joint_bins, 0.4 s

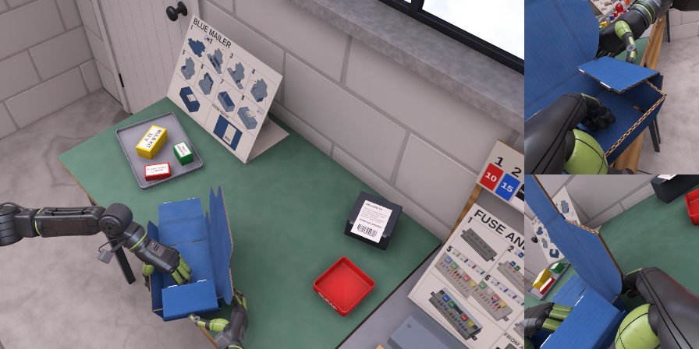R joints 11 21 -9 100 75 -55 32, 488 -84 914, -8 94 -32, 99 4 -11, 92, tips 16 -6 123, 21 96 126, 4 104 125, -12 104 122, -28 103 103. L joints 39 36 -50 101 74 -58 -5, 440 41 866, -18 -29 -94, -59 80 -13, 65, tips 16 -5 124, 21 -85 126, 5 -84 125, -12 -87 121, -27 -83 109. Torso joints 434. Base. Camera 236 -542 2012, 43 47 -77, 74 -67 0

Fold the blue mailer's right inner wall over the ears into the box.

128 132 132 126 135 125 123 244 128 126 129 128 127 128 128 128 128 128 128 128 128 128 128 128 128 128 128 128 128 128 171 128 128 128 128 128 128 128 128 128 128 128 128 128 128 128 128 128 128 128
